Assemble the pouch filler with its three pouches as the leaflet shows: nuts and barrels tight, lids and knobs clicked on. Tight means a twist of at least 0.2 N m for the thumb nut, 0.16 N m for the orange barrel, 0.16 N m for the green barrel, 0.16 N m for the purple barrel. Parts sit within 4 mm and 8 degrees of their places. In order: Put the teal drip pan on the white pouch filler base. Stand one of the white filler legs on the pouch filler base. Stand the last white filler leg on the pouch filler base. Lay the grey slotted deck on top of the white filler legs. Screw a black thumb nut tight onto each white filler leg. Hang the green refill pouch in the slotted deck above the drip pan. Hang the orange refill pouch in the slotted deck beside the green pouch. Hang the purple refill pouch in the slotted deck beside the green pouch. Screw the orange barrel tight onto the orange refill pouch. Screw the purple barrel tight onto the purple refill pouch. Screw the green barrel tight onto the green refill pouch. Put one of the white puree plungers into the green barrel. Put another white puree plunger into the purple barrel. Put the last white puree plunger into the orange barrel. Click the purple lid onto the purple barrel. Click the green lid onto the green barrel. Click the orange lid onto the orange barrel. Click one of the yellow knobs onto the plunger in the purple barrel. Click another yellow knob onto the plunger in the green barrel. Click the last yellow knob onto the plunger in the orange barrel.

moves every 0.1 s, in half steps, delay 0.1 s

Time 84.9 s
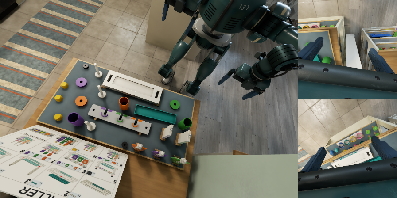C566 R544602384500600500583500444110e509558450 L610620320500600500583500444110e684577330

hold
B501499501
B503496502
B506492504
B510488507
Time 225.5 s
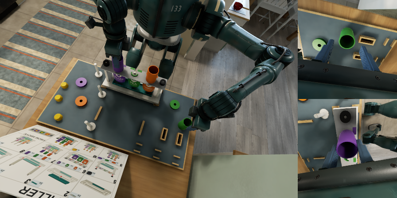C566 R485616340501600500514500599043e436540394 L565638287500600500468500405062e626581332

hold
R497500500 L499520502
R500500500 L499540502
L500548500
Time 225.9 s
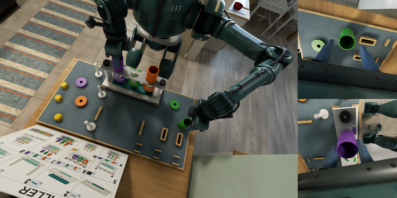C566 R485616340501600500515500599043e436540394 L565640287500600500468500405062e626582332

L500546500
L502538501
R500500500499502502511 L500524500500500500460
L500510500500500500460
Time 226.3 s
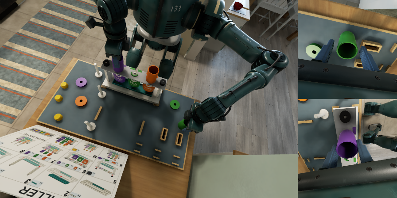C566 R485616340501600500515500599043e436540394 L565650287500600500468500405062e626586331

L500504500500500500460
L500500500500500500460
L500500500500500500460
L499500502500500500490
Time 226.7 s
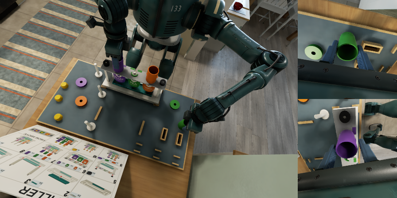C566 R485616340500600500516500599054e437540394 L565651287500600500468501405044e626587331

R500498500 L499498502500500500490
R500492500 L496488502500496500490
R499482502 L491474505499490502500
R492466504 L479452517500476500500e496476502
R484454508 L466432527500458500500e486464499
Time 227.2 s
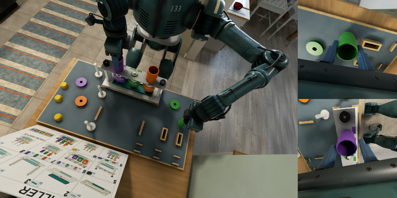C566 R485613340500600500516500599054e437539395 L564647289500600500474500403044e626586331

R463458515500498500500 L451414538500442500500e478456498
R442472523502498501476e451520538 L442404546500430500500e467448497
R423502531502498501500e426546536 L436400549500426500500e460442499
R414534532500498500500e419560539 L436400549502424501500e456440501
